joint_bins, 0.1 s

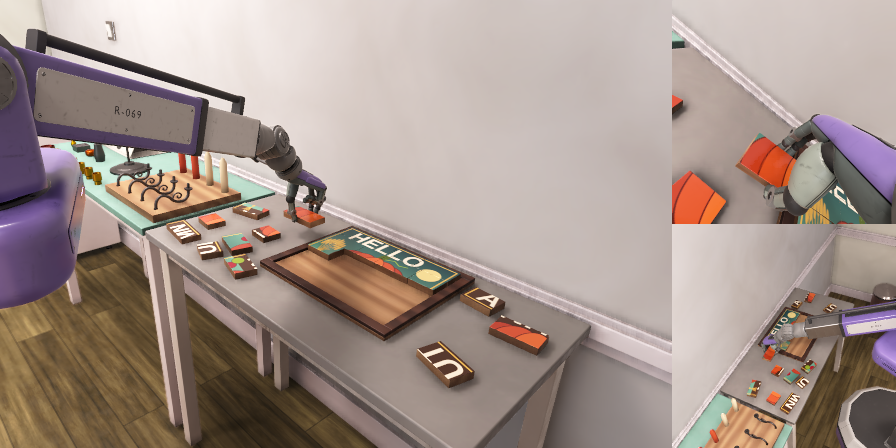R joints -40 72 146 -19 -38 30, 605 436 796, 0 0 -100, 94 35 0, 46, tips 14 14 122, 24 75 123, 6 76 123, -8 29 70, -16 30 61. Torso joints 692. Base. Camera 230 -632 1258, 36 84 -40, 92 -39 2

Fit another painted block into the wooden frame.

135 128 121 134 130 117 86 129 128 128 128 128 128 128 128 128 128 127 126 128 128 128 128 128 128 128
